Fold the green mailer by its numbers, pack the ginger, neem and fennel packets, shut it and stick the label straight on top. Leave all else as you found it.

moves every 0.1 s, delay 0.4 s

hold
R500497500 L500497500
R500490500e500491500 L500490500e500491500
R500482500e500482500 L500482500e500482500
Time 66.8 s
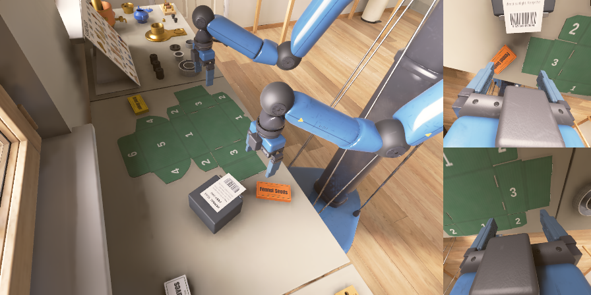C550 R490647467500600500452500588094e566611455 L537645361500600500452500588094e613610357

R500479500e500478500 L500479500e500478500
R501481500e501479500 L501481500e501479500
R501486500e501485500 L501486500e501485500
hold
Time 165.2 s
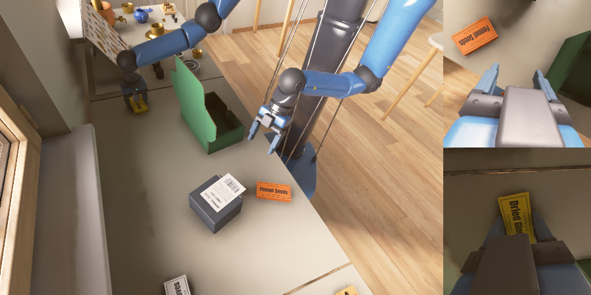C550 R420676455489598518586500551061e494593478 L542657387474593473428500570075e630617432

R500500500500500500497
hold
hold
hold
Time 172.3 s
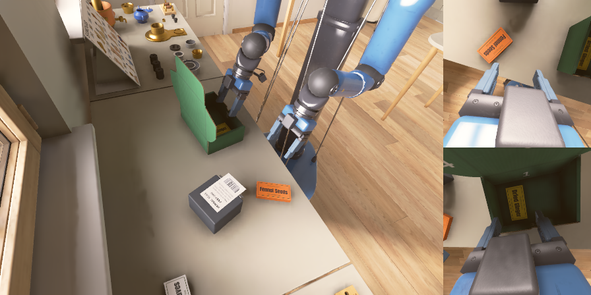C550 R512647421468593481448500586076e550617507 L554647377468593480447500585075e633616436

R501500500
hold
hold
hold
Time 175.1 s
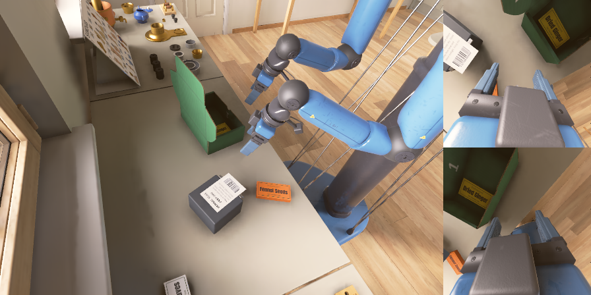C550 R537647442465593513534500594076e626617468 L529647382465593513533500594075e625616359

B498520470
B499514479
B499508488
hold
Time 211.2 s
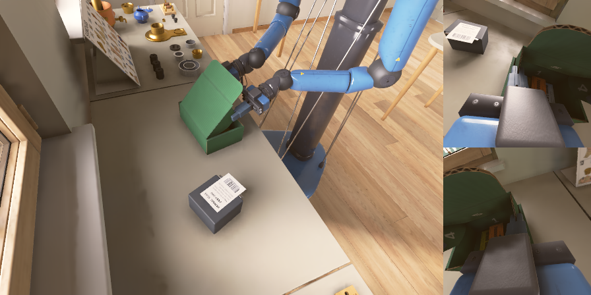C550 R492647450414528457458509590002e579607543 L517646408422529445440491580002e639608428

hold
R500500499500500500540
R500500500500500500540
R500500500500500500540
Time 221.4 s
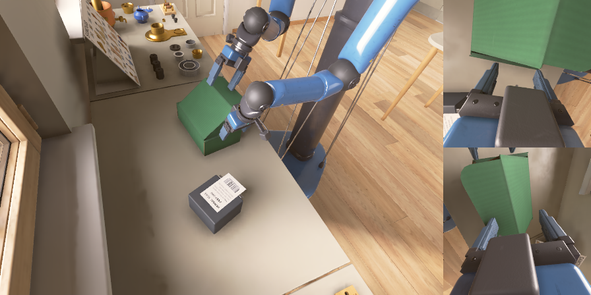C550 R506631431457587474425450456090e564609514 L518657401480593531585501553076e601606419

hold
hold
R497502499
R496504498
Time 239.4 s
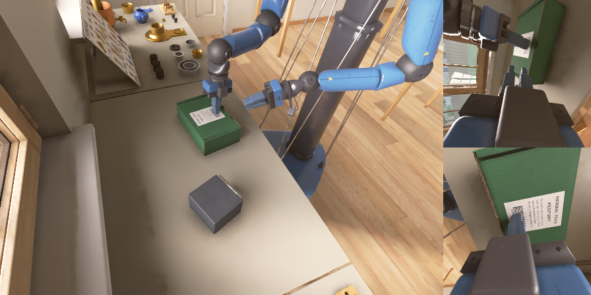C550 R504658429499599489414493449000e551604500 L529644424408535484532593519014e660601429

R500490501500500500540 L499500500500500500540
R499477503499501500540 L499500500500500500540
R496470514496505502540 L500500500500500500540
R495472529493510504540 L500500500500500500540
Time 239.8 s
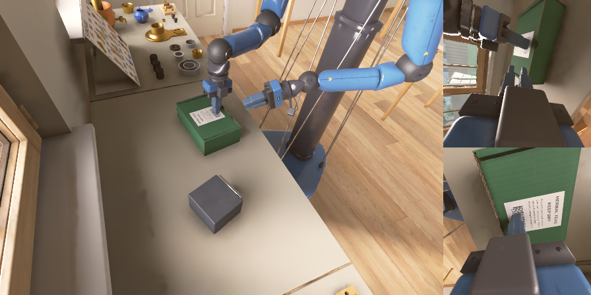C550 R504658429499599489414493449000e551604500 L529644424408535484532593519014e660602429

R494476541491514505540 L501500501500500500540
R492479547490516506540 L500499501500500500532
R491480548489517506535
R491481544490516506500
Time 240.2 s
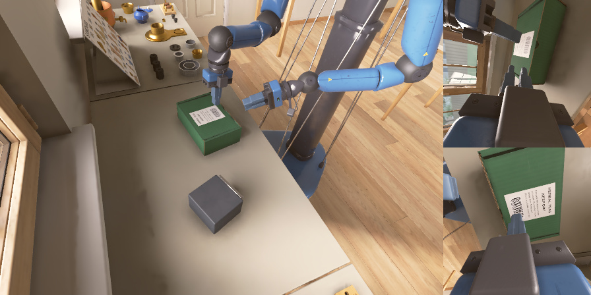C550 R503648433496599485412489454003e552605503 L529644424408535485532593519021e660602429

R494489527494510504500
R498497509
hold
hold
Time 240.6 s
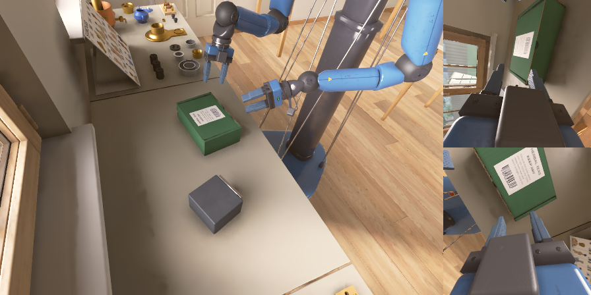C550 R500639454482594473405476479059e564609519 L529644424408535485532593519060e660602429

hold
hold
hold
hold
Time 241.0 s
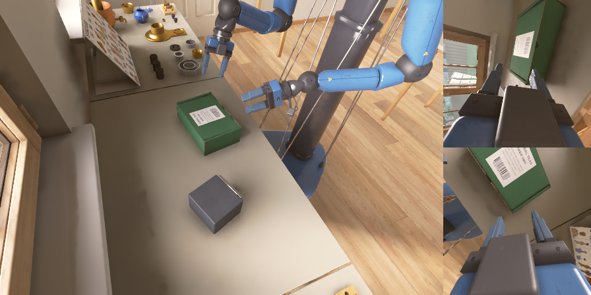C550 R499637458478593470405473485060e569609524 L529644424408535485532593519060e660602429

L501500500
hold
hold
hold
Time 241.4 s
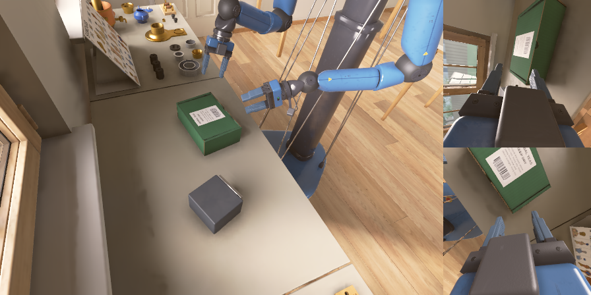C550 R499637458478593471405473485060e569609524 L529644424408535485532593519060e660602429

hold
hold
hold
hold
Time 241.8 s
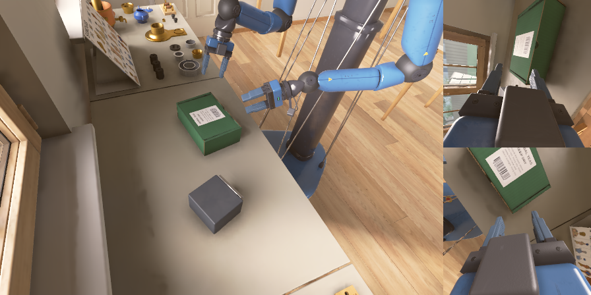C550 R498637458478593471405473485060e569609524 L529644424408535485532593519060e660602429

hold
hold
hold
hold
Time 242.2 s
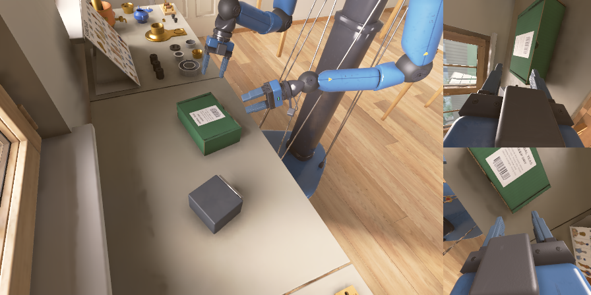C550 R499637458478593471405473485060e569609524 L529644424408535485532593519060e660602429

done
